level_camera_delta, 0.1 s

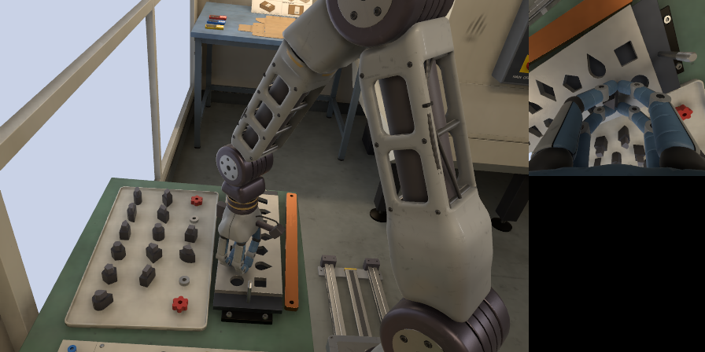R 10 647 633, 2 100 1, -45 2 -89, 0, tips 19 -5 145, 18 8 145, -18 7 145, -18 -8 145. Base. Camera 1518, 6 56 83, 100 -10 0

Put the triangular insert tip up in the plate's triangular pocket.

R500500500500500500517t500488502i500510502m500511502r500490501
